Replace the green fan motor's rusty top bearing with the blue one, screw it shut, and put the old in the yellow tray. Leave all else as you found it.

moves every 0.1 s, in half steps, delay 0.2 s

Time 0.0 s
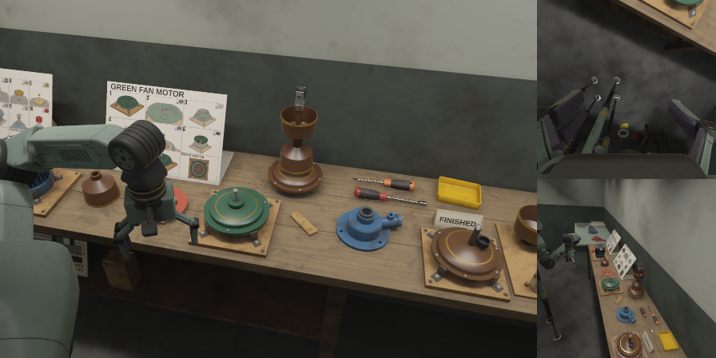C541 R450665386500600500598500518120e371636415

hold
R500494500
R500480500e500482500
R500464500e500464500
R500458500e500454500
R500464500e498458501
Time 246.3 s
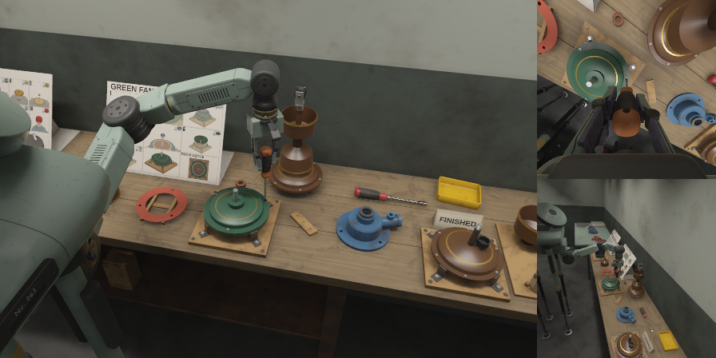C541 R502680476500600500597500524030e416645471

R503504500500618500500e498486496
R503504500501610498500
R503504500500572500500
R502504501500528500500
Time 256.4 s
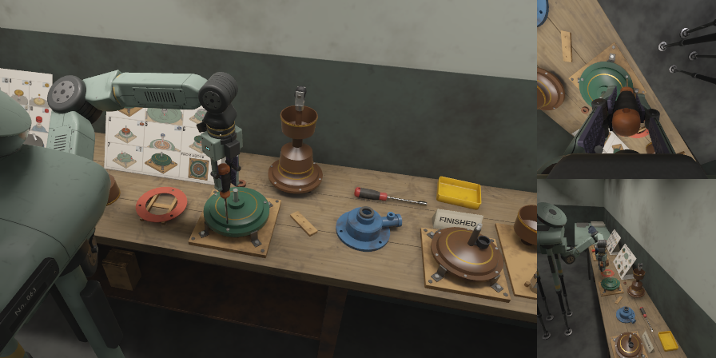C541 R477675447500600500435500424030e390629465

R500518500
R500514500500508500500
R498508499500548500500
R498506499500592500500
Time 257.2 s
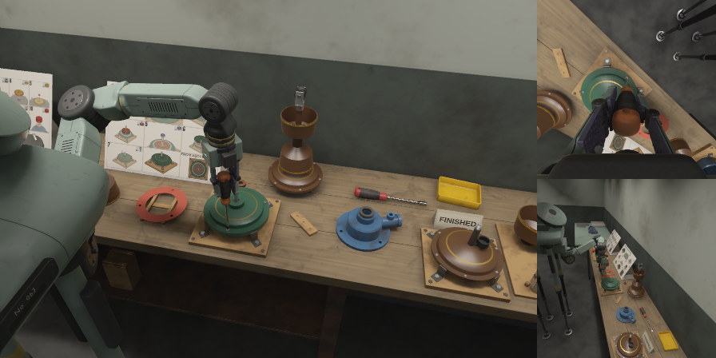C541 R477680446500600501408500461030e392638470

R496504499498622499500e496508502
R497504500500622500500e496500499
R497504503499622502500e500508503
R497504503499620502500e499504502
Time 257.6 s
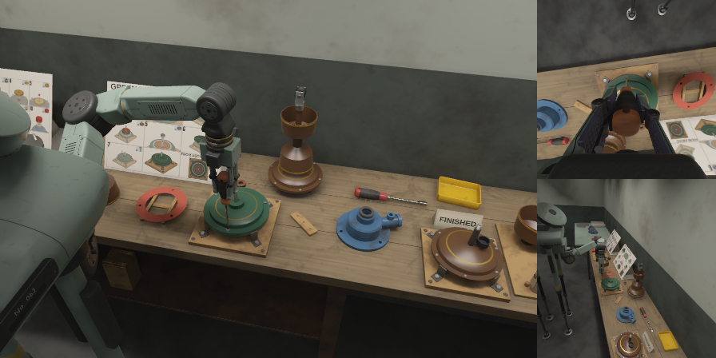C541 R476680446501600501411500545030e393643472

R497504503499622502500e497494497
R497504503500624500500e500502500
R499504504500624500500e500500500
R500504503502624501500e500494497
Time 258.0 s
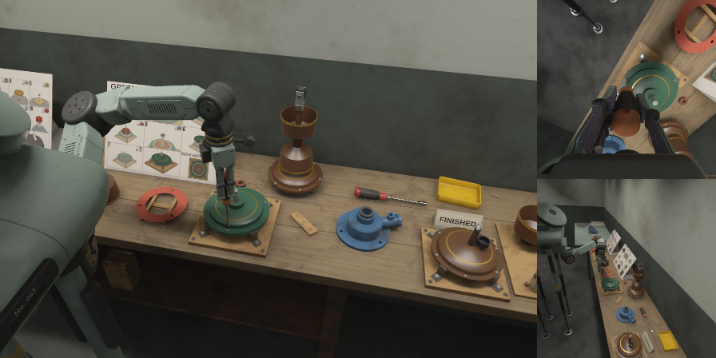C541 R476680447501600500475500597030e392643472

R500504503502624501500e503500500
R500502503502614501500e500492497
R500496503499554502500e495476491
R499492502500488500500
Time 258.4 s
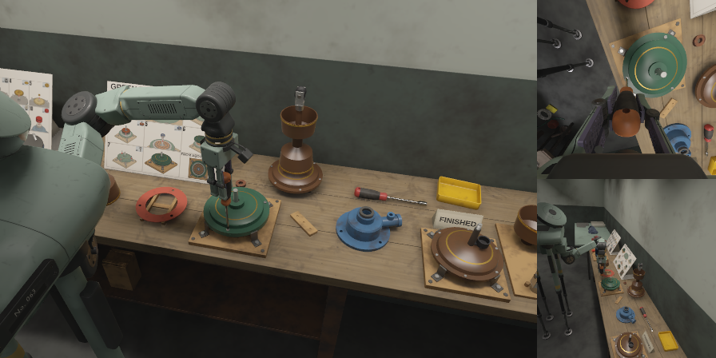C541 R476680447501600500559500581030e392643472

R498490499502434501500e492472488
R500494497502402501500e491464485
R500498497500386500500e493472487
R500500497500384500500e492482491
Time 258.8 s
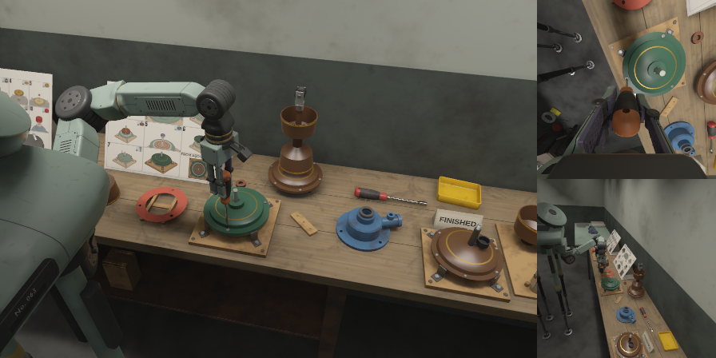C541 R476679447500600500545500589030e390638470

R500500497500384500500e498498499
R501500498500386500500e503504503
R503500497500384500500e501498498
R503500497500384500500e503500500
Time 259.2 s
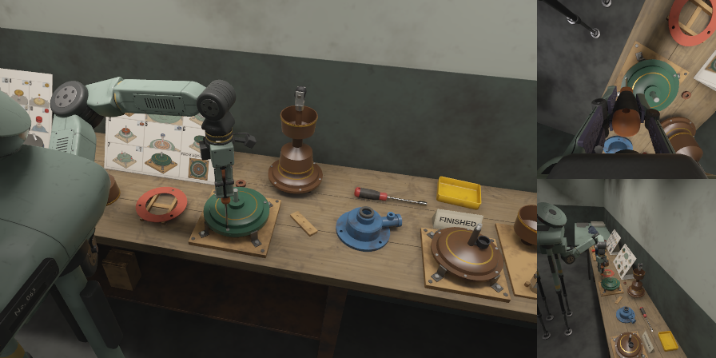C541 R476679447500600500465500594030e390634468

R503498500500384500500e501496498
R503500500500384500500e503496500
R503500500500384500500e503504503
R503500500502386501500e503500500
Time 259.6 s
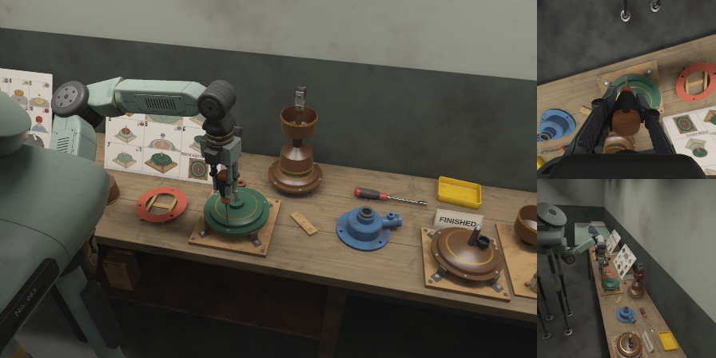C541 R476679447500600500407500537030e390634468

R503500500502382501500e504502501
R503500500500384500500e501496498
R503506503500386500500
R502512504500404500500e489466481
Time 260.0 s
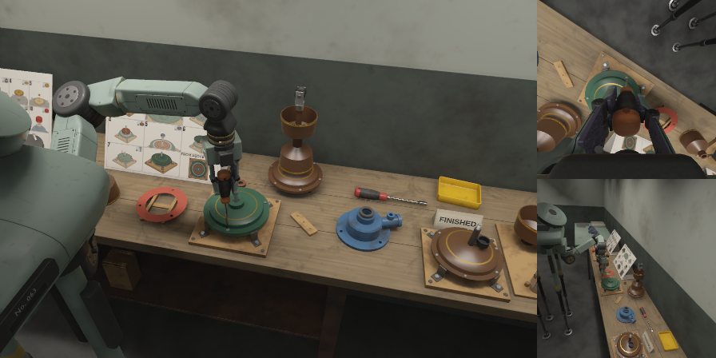C541 R477679446500600500410500457030e391634468

R500508500500482500500e498498499
R498504496500564500500e508536519
R497504497500608500500
R498504499498618499500e510548523
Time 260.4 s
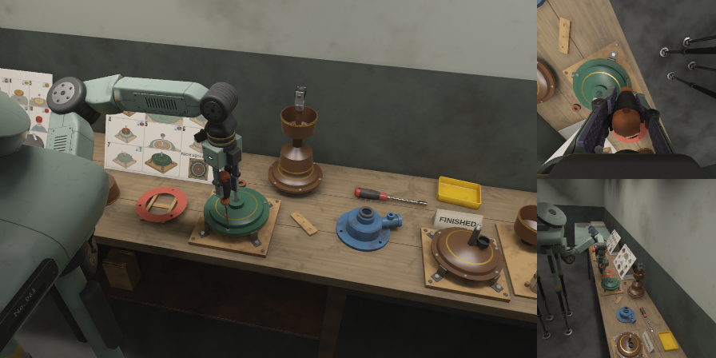C541 R477680447500600500432500427030e390631466

R497504500497618500500
R497504500497620500500
R497504500498620499500e506532512
R497504500500622500500e499506502
